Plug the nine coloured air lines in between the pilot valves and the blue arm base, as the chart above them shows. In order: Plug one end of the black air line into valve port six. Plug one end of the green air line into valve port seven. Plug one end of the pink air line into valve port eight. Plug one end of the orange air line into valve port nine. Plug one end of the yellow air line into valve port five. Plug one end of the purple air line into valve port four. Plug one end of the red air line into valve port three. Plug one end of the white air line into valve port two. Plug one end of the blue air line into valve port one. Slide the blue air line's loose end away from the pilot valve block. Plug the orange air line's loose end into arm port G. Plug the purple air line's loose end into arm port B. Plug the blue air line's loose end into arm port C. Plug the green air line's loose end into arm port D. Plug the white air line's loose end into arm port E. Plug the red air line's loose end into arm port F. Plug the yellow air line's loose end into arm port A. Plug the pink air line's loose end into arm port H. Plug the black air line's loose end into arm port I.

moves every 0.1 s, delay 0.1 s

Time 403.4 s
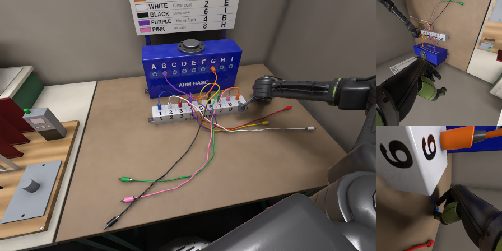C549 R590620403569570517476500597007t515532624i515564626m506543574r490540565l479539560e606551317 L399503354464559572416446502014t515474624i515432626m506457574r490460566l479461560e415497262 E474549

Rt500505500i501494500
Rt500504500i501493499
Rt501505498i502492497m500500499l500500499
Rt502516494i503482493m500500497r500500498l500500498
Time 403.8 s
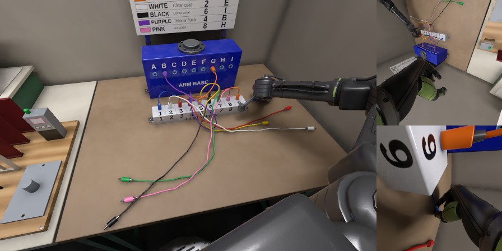C549 R590620403569570517476500597002t515535625i515561626m506543575r490541566l479539560e606551317 L399503353464559572416446502014t515474624i515432626m506457574r490460566l479461560e415497262 E474549

Rt503526489i505474488r500500497l501500497
Rt503528488i505473488m500500497
Rt503524489i505476489m500500497r500500497l501501497
Rt504526488i505473488m500500497r500500497
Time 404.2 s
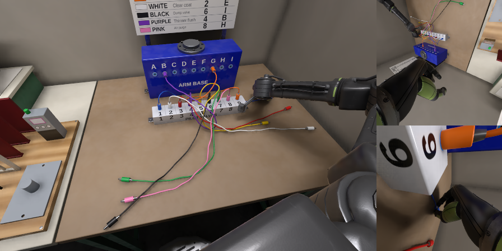C549 R590620403569570517476500597000t515536624i516559625m506544572r490541563l479539557e606551317 L399503353464559572416446502014t515474624i515432626m506457574r490460566l479461560e415497262 E474549

Rt503523490i504476489m500500497l500500498
Rt503519492i504480491m500500497r500500497l500500498
Rt503523490i504475489m500500497l500500498
R499496498t504525489i503473487m500500497r500501497l500501498
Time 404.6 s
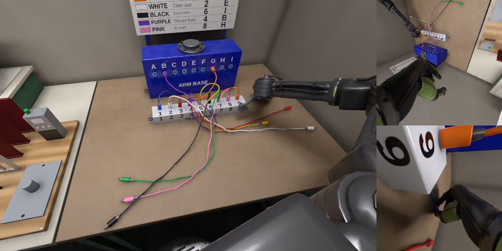C549 R591619403569570517477500597000t515537624i518559626m507544568r491540560l479539555e606551317 L399503353464559572416446502014t515474624i515432626m506457574r490460566l479461560e415497262 E474549

R499490498i503473487m500500497l500501498
R500481499t504519493i503480492m500500497r499501498
R499477499t504511497i502488496m500501498r499501498l500501499
R500479499l500501499
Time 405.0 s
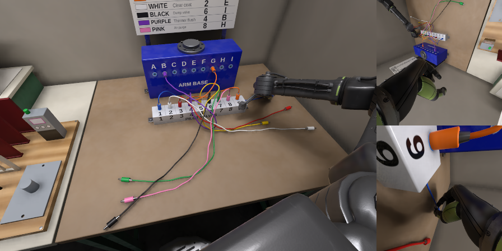C549 R590616403569570517476500597000t514537624i516559625m507544564r490541557l479540552e607550316 L399503353464560572416446502014t515474624i515432626m506457574r490460566l479461560e415497262 E474549

R500485499t503512496m500501499r500501499
R499492499r500501499
hold
hold
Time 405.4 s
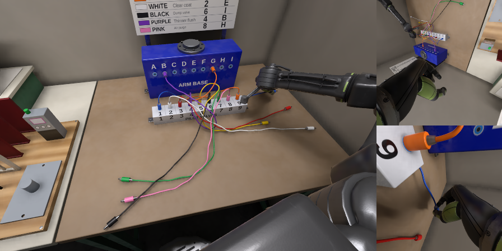C549 R590610403569570517476500597001t517536624i516559625m507545563r490542556l478541551e608550315 L399503353464559572416446502014t515474624i515432626m506457574r490460566l479461560e415497262 E474549

R500498499
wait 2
Rt500512496
R499498499
R497495499501497501500
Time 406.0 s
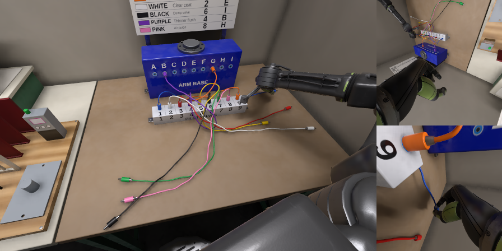C549 R590610403569570517476500597001t517536624i516559625m507545563r490543556l478541551e608549315 L399503353464559572416446502014t515474624i515432626m506457574r490460566l479461560e415497262 E474549

R494491498502494502500
R491485498503489504500
R488480498503485505500
R487478498504483505500t500514495i502486495
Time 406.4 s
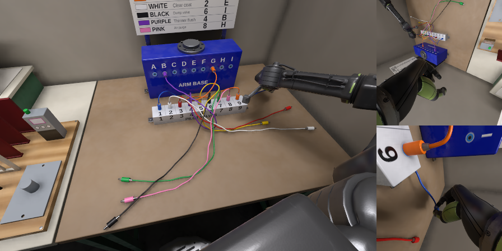C549 R588607403565572525468497595001t516536624i516559625m507545563r490543556l478541551e611549311 L399503353464559572416446502014t515474624i515432626m506457574r490460566l479461560e415497262 E474549

R486478498504482506500t500512496i502488496
R486478498504481506500
R486477499504481506500t501515495i503485495
R486478499504482506500t501518493i503482493
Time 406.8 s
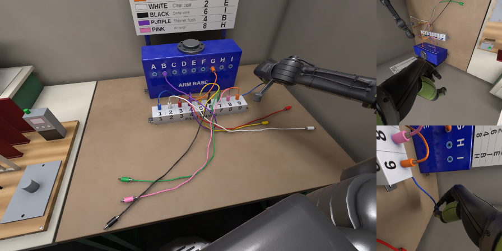C549 R582598404550574544445488582001t516536624i516559625m507545563r490543556l478541551e617550303 L399503353464559572416446502014t515474624i515432626m506457574r490460566l479461560e415497262 E474549

R485478499504482506500t500515495i502485495
R484481498504482506500t501518493i503482493
R482482497504482506500t502520492i504480492
R479486495504481506500t502523490i504477490
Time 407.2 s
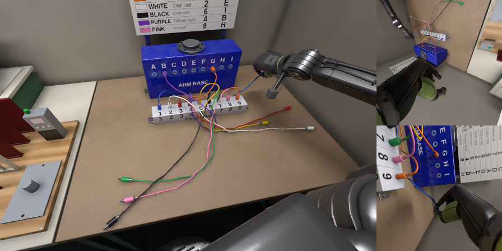C549 R574589404529575560426478564001t515536624i516559626m507545562r490543556l478541551e620550298 L399503353464559572416446502014t515474624i515432626m506457574r490460566l479461560e415497262 E474549

R476488494504481506500t503525489i504474488
R476491494503483505500t504526489i502473487
R477491495503484505500t506522491i502475489
R477491495504484505500t507518493i504480492r500501500
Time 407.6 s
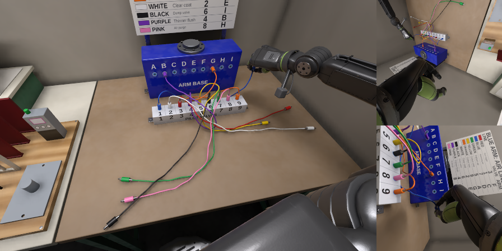C549 R564584403506572569414468541000t512537623i516559626m507545562r490543556l478541551e621550296 L399503353464559572416446502014t515474624i515432626m506457574r490460566l479461560e415497262 E474549

R477492494504484505500t506516494i502483493l500501500
R476491494503484505500t505511496i500488495
R475490494503483506500
R474490494504483506500i502488496
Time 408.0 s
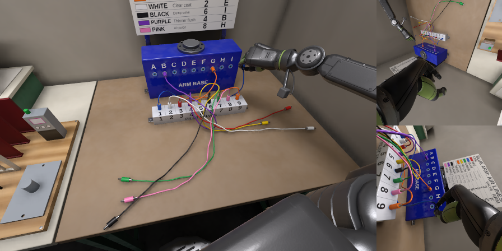C549 R554581401485568571410460519001t515536624i516559625m507545562r490543556l478542551e619550299 L399503353464559572416446502014t515474624i515432626m506457574r490460566l479461560e415497262 E474549

R475492495504487504500
R476495495502491503500
R475496494501493503500
R466498492502493502500
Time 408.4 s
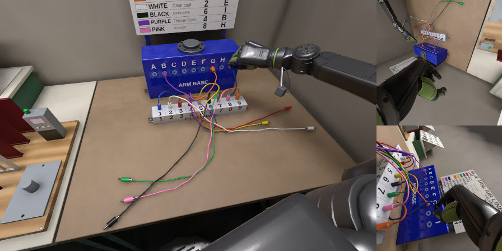C549 R543578400467564570411454499001t517536624i516559625m507545562r490543556l478542551e617549303 L399503353464559572416446502014t515474624i515432626m506457574r490460566l479461560e415497262 E474549

R453499489502494502500
R445500488501494502500e486506520 Le501501502
R444501488501495502500t500512496e482510521
R445502488501495502500e481512521
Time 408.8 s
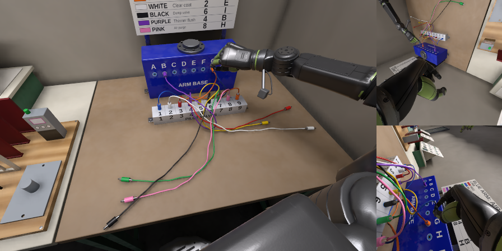C549 R524578396458561567413452490001t517536624i516559625m507545562r490543556l478542551e612550310 L398503353464559572416446502014t515474624i515432626m506457574r490460566l479461560e415497262 E474549

R446502487502495502500e479512522
R450509488502496501500e478515521
R455516490501497501500e476519520
R466519498e478521516
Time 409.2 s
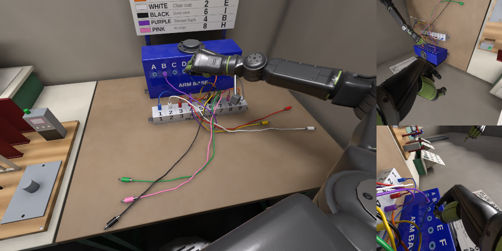C549 R502581392453559565415450483001t516536624i516559625m507545562r490543556l478542551e604555319 L399503353464559572416446502014t515474624i515432626m506457574r490460566l479461560e415497262 E474549

R477517506e481520512
R488512509e485518508
R495506508
R499501505
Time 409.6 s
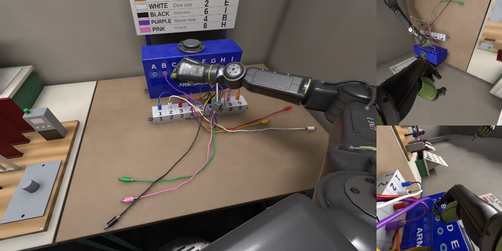C549 R491588393451559565415450482001t516536624i516559625m507545562r490543556l478542551e596563325 L399503353464560572416446502014t515474624i515432626m506457574r490460566l479461560e415497262 E474549

R499499501
hold
hold
hold
